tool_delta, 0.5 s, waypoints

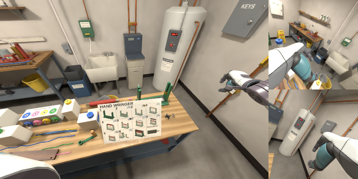R 556 372 427, 19 88 43, 36 -47 81, 23, tips 22 28 153, 22 89 155, 9 54 92. L -603 133 241, 31 66 68, 93 -6 -37, 32, tips 21 -22 153, 22 -94 155, 9 -55 93. Base. Camera 726, 0 69 72, 100 0 0

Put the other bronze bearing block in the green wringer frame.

R500500500500500500501t500500500i500500500m500501500 L427453478517500486501t500500500i500500500m500500500 B500500500
